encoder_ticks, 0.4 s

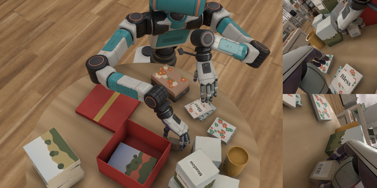R joints 112 45 -79 86 83 -61 -25, 733 -173 41, 36 -20 -91, 50 87 0, 48, tips 15 14 123, 21 76 123, 4 77 123, -12 77 119, -28 78 107. L joints 111 17 -60 107 62 -115 75, 557 -22 121, 0 0 -100, -100 0 0, 93, tips 15 10 122, 21 -103 119, 4 -105 123, -13 -106 119, -28 -102 98. Torso joints 129. Camera 1308 -459 1204, -58 14 -80, 23 97 1
3317,2556,1151,3031,2996,1353,1762,48,15,14,123,21,76,123,4,77,123,-12,77,119,-28,78,107,3312,2236,1370,3266,2755,735,2906,93,15,10,122,21,-103,119,4,-105,123,-13,-106,119,-28,-102,98,129

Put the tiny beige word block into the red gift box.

3317,2557,1152,3030,2996,1353,1761,29,19,54,108,20,50,116,4,67,120,-12,74,119,-28,76,108,3312,2235,1369,3264,2754,736,2905,93,15,10,122,21,-103,119,4,-105,123,-13,-106,119,-28,-102,98,129
